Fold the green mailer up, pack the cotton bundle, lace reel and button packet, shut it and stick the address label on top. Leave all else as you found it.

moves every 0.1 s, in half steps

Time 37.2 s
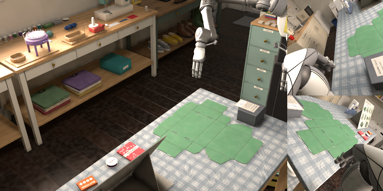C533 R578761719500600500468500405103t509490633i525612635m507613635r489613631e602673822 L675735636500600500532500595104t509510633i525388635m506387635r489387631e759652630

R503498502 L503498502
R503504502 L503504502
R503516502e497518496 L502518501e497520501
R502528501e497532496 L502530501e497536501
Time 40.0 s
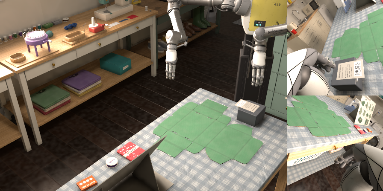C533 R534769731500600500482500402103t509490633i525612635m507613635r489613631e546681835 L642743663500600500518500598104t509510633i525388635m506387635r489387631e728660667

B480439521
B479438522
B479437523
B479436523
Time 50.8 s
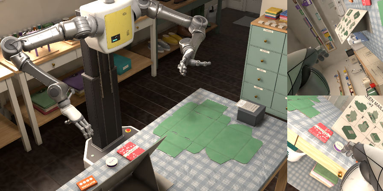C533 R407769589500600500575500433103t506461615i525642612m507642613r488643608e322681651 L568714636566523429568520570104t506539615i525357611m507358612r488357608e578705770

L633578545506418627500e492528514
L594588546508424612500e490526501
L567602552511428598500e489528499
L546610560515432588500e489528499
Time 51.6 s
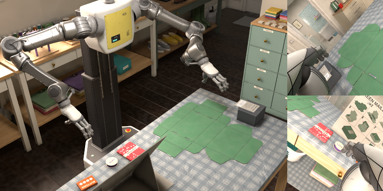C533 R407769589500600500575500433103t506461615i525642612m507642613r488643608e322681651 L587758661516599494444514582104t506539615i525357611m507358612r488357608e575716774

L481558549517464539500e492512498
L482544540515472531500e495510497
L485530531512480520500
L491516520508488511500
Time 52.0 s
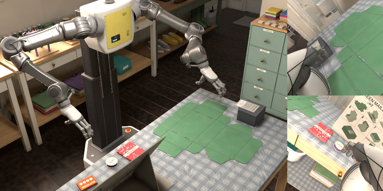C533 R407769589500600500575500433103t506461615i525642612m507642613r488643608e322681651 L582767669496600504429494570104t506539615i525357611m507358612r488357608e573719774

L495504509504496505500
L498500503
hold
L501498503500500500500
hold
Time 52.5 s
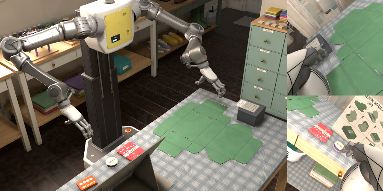C533 R407769589500600500575500433103t506461615i525642612m507642613r488643608e322681651 L582767669495600506428492569104t506539615i525357611m507358612r488357608e573719774

R527500501 L513522493
R563506499500498500500 L528554479
R586508493502498501500 L540574470
R592510492501498503500 L542578466
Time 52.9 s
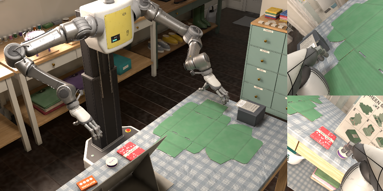C533 R421771588499600501575502434103t506461615i525642612m507642613r488643608e328687644 L588779664494600506428491569104t506539615i525357611m507358612r488357608e571722770

R589508493 L531554478497500501500
R587508496500498500500 L512520495
R586506498501496498500 L502500505
R588506499500496500500
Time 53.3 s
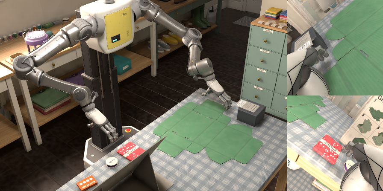C533 R439773587498600502576503436103t506461615i525642612m507643613r488643608e339699634 L591784662494600505429492570104t506539615i525357611m507358612r488357608e569724767

R590508495500498500500
R591510494500498500500 L500500500
R589510493500498500500
R587508496500498500500
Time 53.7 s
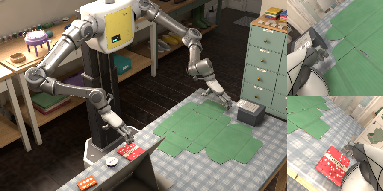C533 R459776585497600503577504437103t506461615i525642612m507643613r488643608e354712627 L591784662494600505429492570104t506539615i525357611m507358612r488357608e569725767

R587508496500498500500
R587508496500498500500
R588508494500498500500
R590508495500496500500
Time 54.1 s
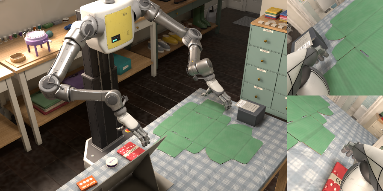C533 R475778583496600503578505438103t506461615i525642612m507643613r488643608e372722622 L591784662494600505429492570104t506539615i525357611m507358612r488357608e569725767

R590508495
R588508494500498500500
R587508496499498502500
R587508496499498502500
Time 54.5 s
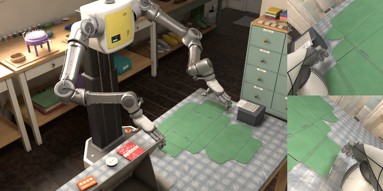C533 R497781582494600504579507440103t506461615i525642612m507643613r488643608e391728619 L591784662494600505429492570104t506539615i525357611m507358612r488357608e569725767

R588508494500498500500
R588510494500498500500
R588510494500498500500
R585508495
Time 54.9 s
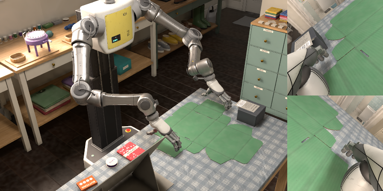C533 R516784580493600505580509441103t506461615i525642612m507643613r488643608e411730618 L591784662494600505429492570104t506539615i525357611m507358612r488357608e569725767

R561504498498498499500
R525500500
hold
hold
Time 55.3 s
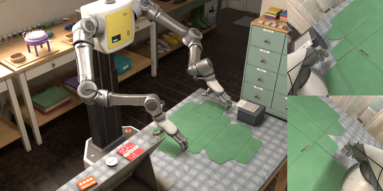C533 R522784580493600505581508441103t506461615i525642612m507643613r488643608e419730619 L591784662494600505429492570104t506539615i525357611m507358612r488357608e569725767

hold
hold
R501498503
L500498504
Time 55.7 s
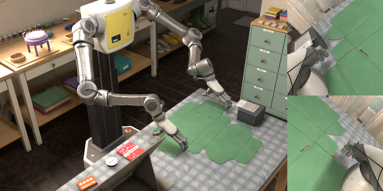C533 R522784580494600505581508441103t506461615i525642612m507643613r488643608e419730619 L591784662494600505429492570104t506539615i525357611m507358612r488357608e569725767

R498496503
hold
hold
hold
R499522502 L499522502e494504490
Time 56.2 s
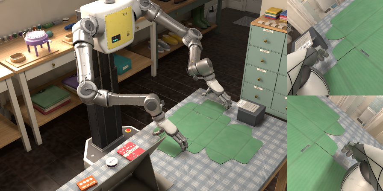C533 R522784580494600504581508441103t506461615i525642612m507643613r488643608e419730619 L591784662494600505429492570104t506539615i525357611m507358612r488357608e569725767

R498544503 L500544504e488514489
R498546503 L500546504e486518492
R497532505 L498532503
R493514508 L492514507
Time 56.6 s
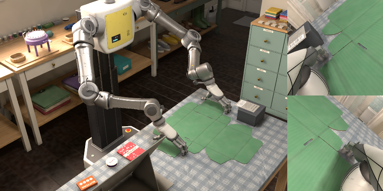C533 R522792580494600504581507441103t506461615i525642612m506643612r488643608e420733621 L591791662494600505429492570104t506539615i525357611m506358612r488357608e567727767

R486510513 L485510514m500500501
R480508519 L480508519
R471506527m500495504 L472506526i500501501m500505504
R456504542m500493504 L456504542m501507505
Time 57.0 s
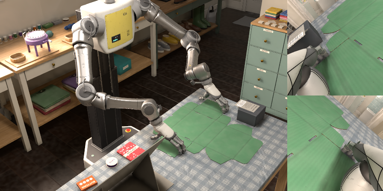C533 R518793583495600503581506441103t506461615i525644611m506647609r488643608e415735622 L588793666495600504428494570104t506539615i525356610m506352609r488357608e566730771

R440504554i500498502m500492505e442508504 L441504556i500502502
R433504561i500497502 L435504562m501508506
R433504561m501492506 L435504562i500502502m500509506e497510546
R438506561 L438504561e497508546
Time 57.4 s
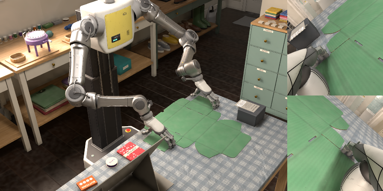C533 R506792594496600503581505441103t506461615i525642612m506645611r488643608e400738625 L575792677496600503428495570104t506539615i525357612m507355611r488357608e565733782

R446506559m501492505 L444506563m500509505e495508545
R466506557504498505500 L460508563504498505500e495506545
R487506552504496505500m500491505 L477506561504496505500m499509505
R499506550506494506500 L489506560504494505500
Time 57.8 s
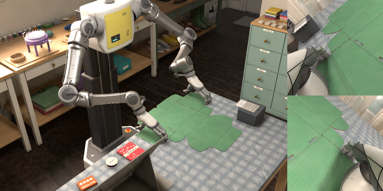C533 R499792605496600502581504442103t506461615i525642612m506644611r488643608e392740628 L567792689496600503428495569104t506539615i525358612m508357612r488357608e564735793

R505506549m501492505 L493508561504494505500
R506508551504494505500 L492508562506494506500i500500499
R506508551i501500500m503492505 L492508560506494506500
R504508534m504492505 L494508540m497508505
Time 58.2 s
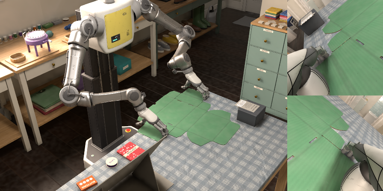C533 R500792613496600502583504444103t506461615i524642612m504643611r488643608e392743631 L566792699496600503426495567104t506539615i525358612m508357612r488357608e562734804

R501506514505496507500 L498508520
Ri500501500m504492505
R498508503m504492505 Lm496508505
R500504504m504492505 L498502503i500501502m498506505r500502502
